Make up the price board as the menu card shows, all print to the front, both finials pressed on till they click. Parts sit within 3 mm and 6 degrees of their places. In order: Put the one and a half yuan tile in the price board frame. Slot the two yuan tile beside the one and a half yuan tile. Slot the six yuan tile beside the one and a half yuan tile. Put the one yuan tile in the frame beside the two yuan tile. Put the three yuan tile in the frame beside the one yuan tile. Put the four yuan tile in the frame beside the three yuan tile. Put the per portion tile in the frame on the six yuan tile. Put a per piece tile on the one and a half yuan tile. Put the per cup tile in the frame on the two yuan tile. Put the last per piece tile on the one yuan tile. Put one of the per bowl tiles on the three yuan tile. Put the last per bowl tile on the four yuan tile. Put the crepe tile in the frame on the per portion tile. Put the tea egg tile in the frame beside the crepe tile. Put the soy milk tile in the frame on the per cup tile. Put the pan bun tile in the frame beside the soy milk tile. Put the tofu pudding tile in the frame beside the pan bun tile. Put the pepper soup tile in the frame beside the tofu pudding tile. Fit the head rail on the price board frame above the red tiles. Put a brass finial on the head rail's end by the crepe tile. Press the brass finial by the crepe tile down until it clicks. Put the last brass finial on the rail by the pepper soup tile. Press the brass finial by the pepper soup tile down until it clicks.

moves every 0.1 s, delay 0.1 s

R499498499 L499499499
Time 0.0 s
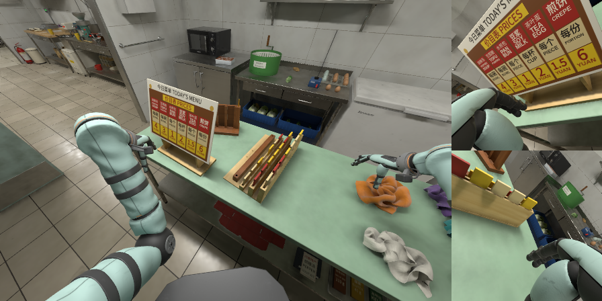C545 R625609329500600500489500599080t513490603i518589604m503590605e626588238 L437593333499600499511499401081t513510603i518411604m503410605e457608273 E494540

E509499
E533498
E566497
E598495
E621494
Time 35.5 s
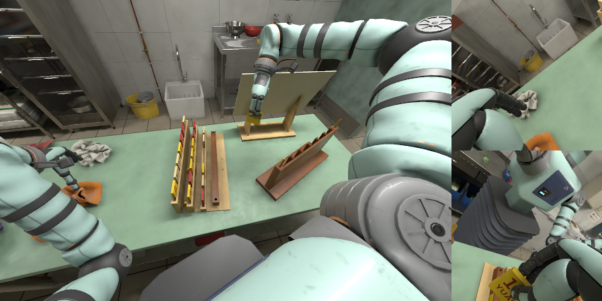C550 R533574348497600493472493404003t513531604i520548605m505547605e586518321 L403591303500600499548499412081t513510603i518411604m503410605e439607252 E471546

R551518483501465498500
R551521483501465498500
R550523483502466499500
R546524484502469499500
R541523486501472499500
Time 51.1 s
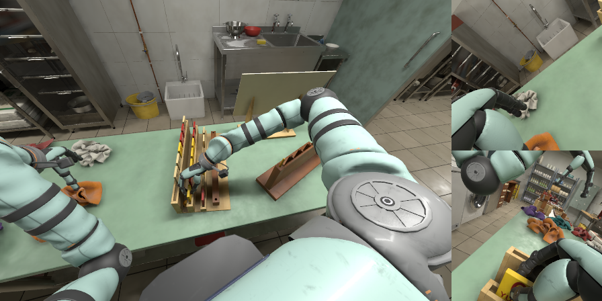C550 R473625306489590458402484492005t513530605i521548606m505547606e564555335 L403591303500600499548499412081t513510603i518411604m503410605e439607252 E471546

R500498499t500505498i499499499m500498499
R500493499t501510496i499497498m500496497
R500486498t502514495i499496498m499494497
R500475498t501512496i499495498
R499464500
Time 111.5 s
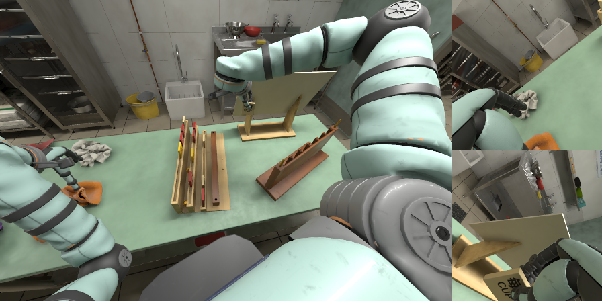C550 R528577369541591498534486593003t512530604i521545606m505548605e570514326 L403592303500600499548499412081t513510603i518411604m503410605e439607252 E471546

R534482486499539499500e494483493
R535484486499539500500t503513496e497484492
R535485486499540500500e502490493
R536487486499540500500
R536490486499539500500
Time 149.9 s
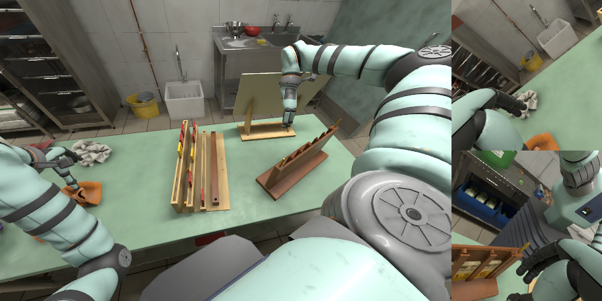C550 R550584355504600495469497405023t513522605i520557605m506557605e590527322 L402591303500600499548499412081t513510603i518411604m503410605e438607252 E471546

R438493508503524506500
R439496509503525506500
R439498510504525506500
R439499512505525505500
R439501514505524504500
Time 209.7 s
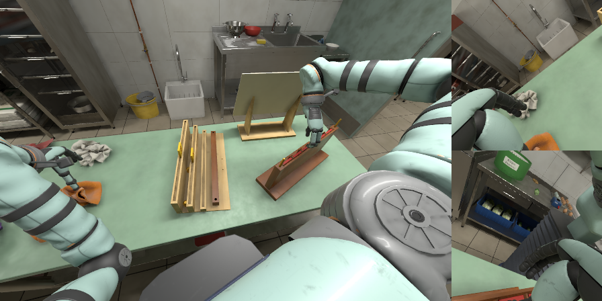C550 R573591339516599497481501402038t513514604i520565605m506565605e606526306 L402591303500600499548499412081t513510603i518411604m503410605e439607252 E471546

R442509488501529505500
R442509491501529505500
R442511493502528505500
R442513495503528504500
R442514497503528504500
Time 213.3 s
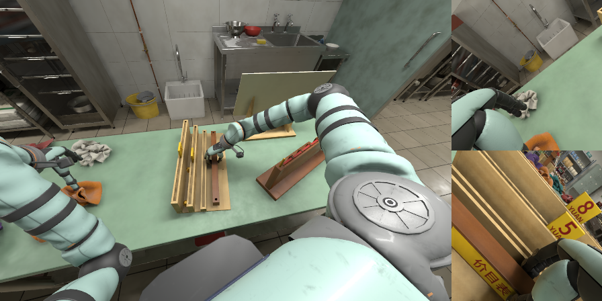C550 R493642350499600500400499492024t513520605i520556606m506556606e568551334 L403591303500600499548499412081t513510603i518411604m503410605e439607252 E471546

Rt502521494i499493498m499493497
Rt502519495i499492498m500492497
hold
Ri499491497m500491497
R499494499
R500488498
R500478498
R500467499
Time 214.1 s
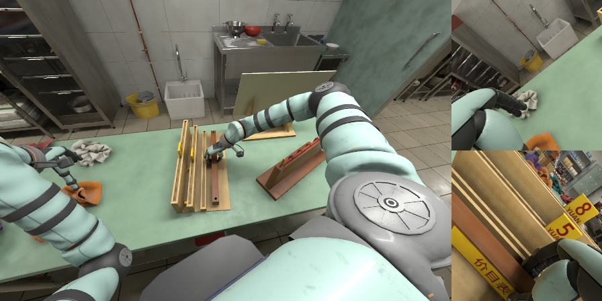C550 R493639350499600500400499492021t513522604i520556605m505556605e569548334 L403591303500600499548499412081t513510603i518411604m503410605e439607252 E471546

R500457498
R502451498500498499500
R505447498500496499500
R509446498499494500500
R515448498499490500500
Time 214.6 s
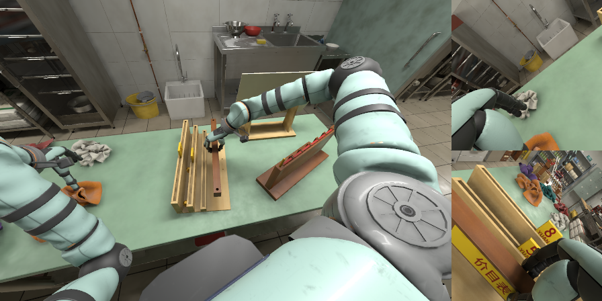C550 R495615350500600501401500488021t513522604i520556605m505556605e577532330 L403591303500600499548499412081t513510603i518411604m503410605e439607252 E471546

R520450498499487500500
R524454498500484500500
R528459498500481499500
R531464498499479499500
R532468498499479499500
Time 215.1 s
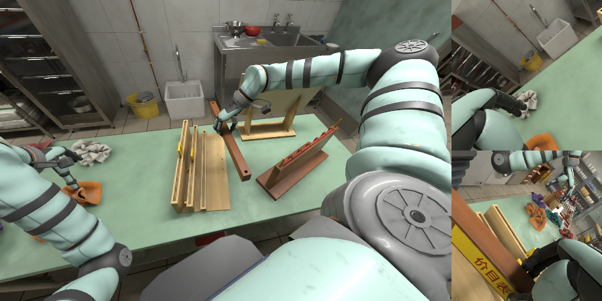C550 R508591350499600501408500460021t513522604i520556605m505556605e587526323 L403591303500600499548499412081t513510603i518411604m503410605e439607252 E471546

R534473498499478500500
R535477498499477500500
R536481498500476499500
R536484498500476499500t500518494
R536486497499476499500
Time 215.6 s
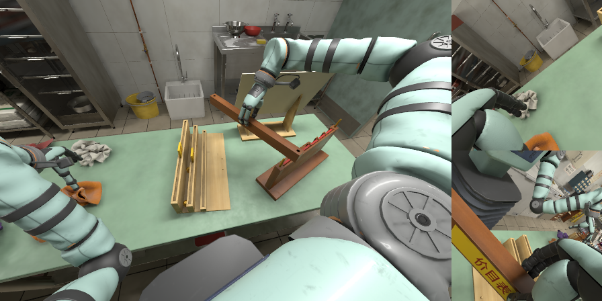C550 R525580350499600500430499428021t513522604i520556605m505556605e592524319 L403591303500600499548499412081t513510603i518411604m503410605e439607252 E471546

R536488497499476499500
R536491498500476499500
R537493498500476498500
R537495497500476498500
R537497497500475499500
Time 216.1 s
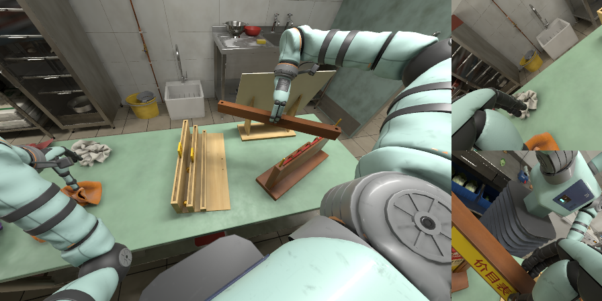C550 R545575349499600500468500405021t512523604i520556605m506556605e595522316 L403591303500600499548499412081t513510603i518411604m503410605e439607252 E471546

R537498498500475499500
R537499498499476499500
R536501497499476499500
R536503497500476499500
R537505497500476499500
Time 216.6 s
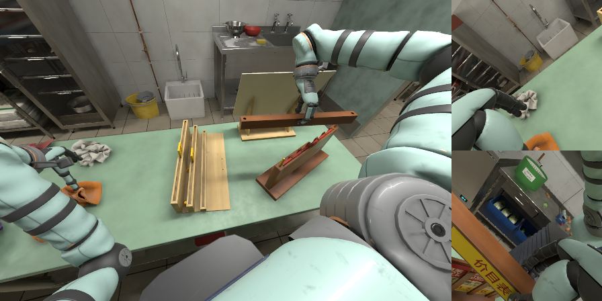C550 R568576349499600499518500402021t512523604i520556605m506556605e600521310 L402591303500600499548499412081t513510603i518411604m503410605e439607252 E471546

R537507497500476499500
R534509497500477499500
R530511498500480499500
R520510498500486499500t503518495
R511508498500492499500
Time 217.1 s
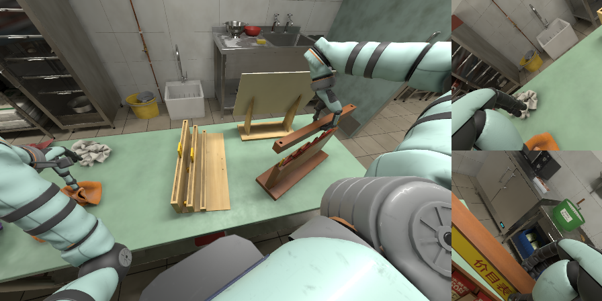C550 R586582348500600499555500417021t512523604i520556605m506556605e605523305 L402591303500600499548499412081t513510603i518411604m503410605e438607252 E471546

R504504499
R501500499
hold
hold
hold
hold
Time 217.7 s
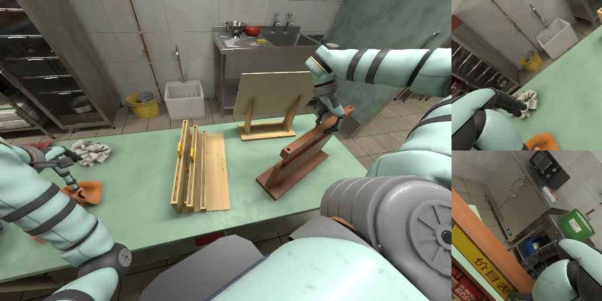C550 R588584348500600499559499419021t513522604i520556605m506556605e606523305 L402591303500600499548499412081t513510603i518411604m503410605e438607252 E471546

R500497498
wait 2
R500501499500499501500
R501504500500499502500
R501504500
R501503500500500502500
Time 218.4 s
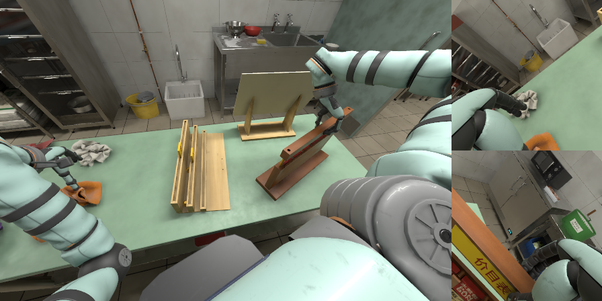C550 R588586349498600499560500420021t513522604i520556605m506556605e606523305 L402591303500600499548499412081t513510603i518411604m503410605e438607252 E471546

R500501500
R500499499t501518494
hold
hold
R499498498500499500500
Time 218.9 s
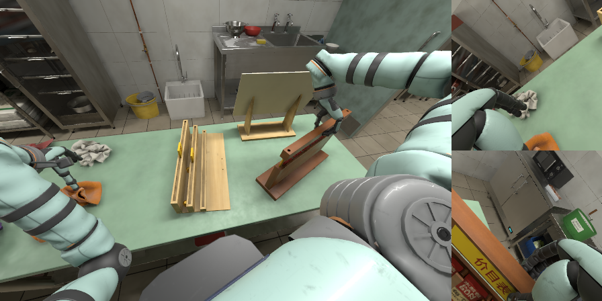C550 R589587349497600498560501420021t513523604i520556605m506556605e606524305 L402591303500600499548499412081t513510603i518411604m503410605e438607252 E471546

R499499499
R500502499
R500505499
R499505498
R499504498
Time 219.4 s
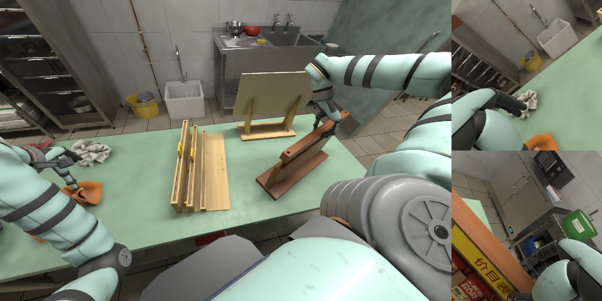C550 R589590349497600498560500420021t513523604i520556605m505556605e605524306 L402591303500600499548499412081t513510603i518411604m503410605e438607252 E471546

R500502498
hold
hold
R500502499
R500508499500500501500
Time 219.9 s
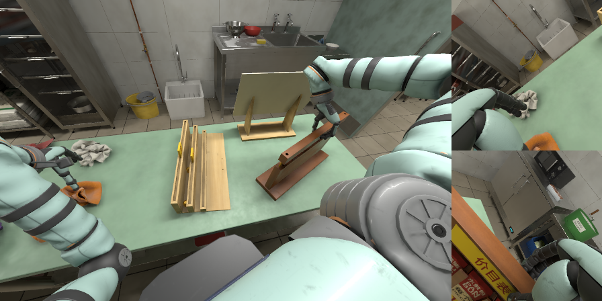C550 R589592349497600498560500420021t513523604i520556605m505556605e605524306 L402591303500600499548499412081t513510603i518411604m503410605e438607252 E471546

R499511499
R500512499
R500510498
R500507498
R500504498500500500500
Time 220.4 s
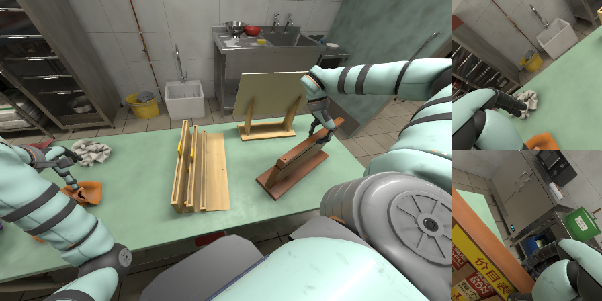C550 R589599349496600498560501420021t513523604i520556605m505556605e604525308 L402591303500600499548499412081t513510603i518411604m503410605e439607252 E471546

R500501499
hold
R500499498
hold
hold
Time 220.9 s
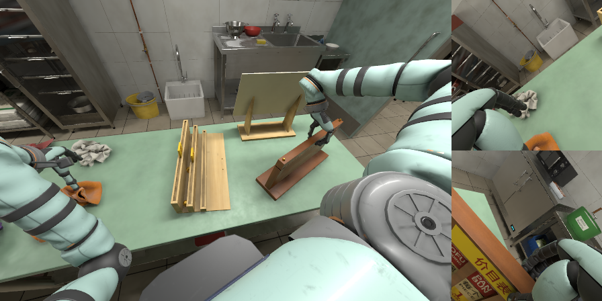C550 R589600349496600498560500420021t513523604i520556605m505556605e604525308 L402591303500600499548499412081t513510603i518411604m503410605e438607252 E471546

Rt500514496i499493498m500493497
Rt500505499i500498500m500498499
Rt500499500i500501500m500501500
Rt500499500i500501500m500501500
Rt500499500i500502500m500502500
Rt500498500i500502500m500502500
Rt500494500i500506500m500505500
Rt500494500m500506500
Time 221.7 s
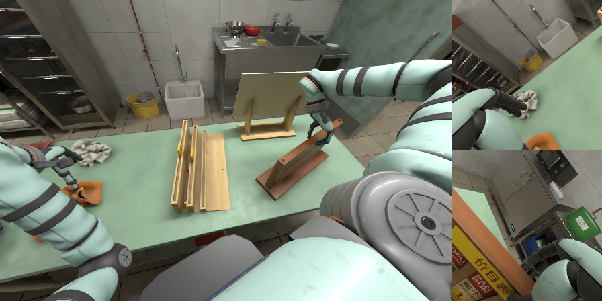C550 R589600349496600498560501420027t513519605i520559605m506559605e604525308 L402591303500600499548499412081t513510603i518411604m503410605e438607252 E471546

hold
hold
R499497499i500501500
R499493499
R500487498
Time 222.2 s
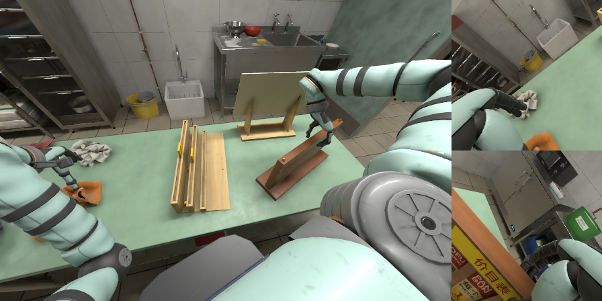C550 R589599349496600498560501420037t513514605i520564605m506564605e604525308 L402591303500600499548499412081t513510603i518411604m503410605e438607252 E471546

R500479498501500499500
R499475498501500498500
R499477498501500497500
R499481499501500497500
R499488499
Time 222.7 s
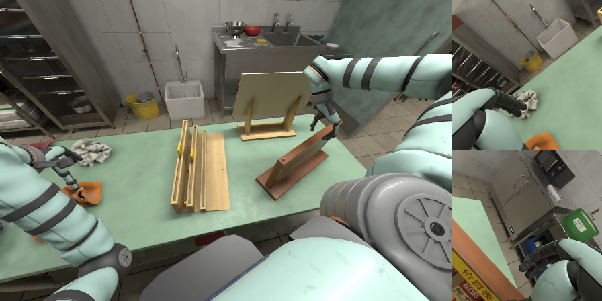C550 R589590349499600499560500420038t513514605i520564605m506564605e605524306 L402591303500600499548499412081t513510603i518411604m503410605e438607252 E471546

hold
hold
hold
B496501500
B484503499
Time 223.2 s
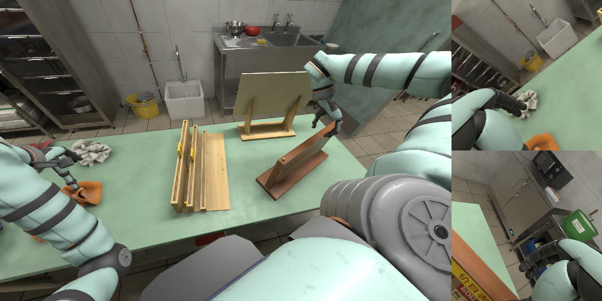C550 R589587349500600500560500420038t513514605i520564605m506564605e606524305 L402591303500600499548499412081t513510603i518411604m503410605e438607252 E471546

R500497496501500500500 B469506498
B459509498
B456509498
B462507498
B476505499
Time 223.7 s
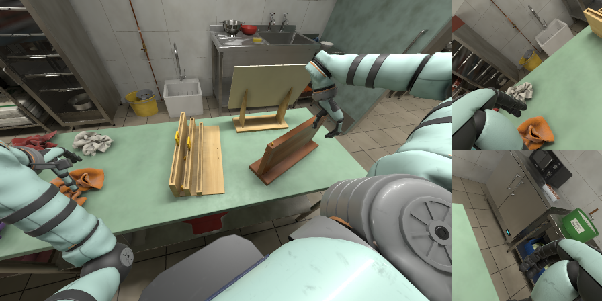C550 R589587349500600501560501420038t513514605i520564605m506564605e605524308 L403591303500600500548500412081t513510603i518411604m503410605e438607256 E471546

hold
hold
hold
hold
hold
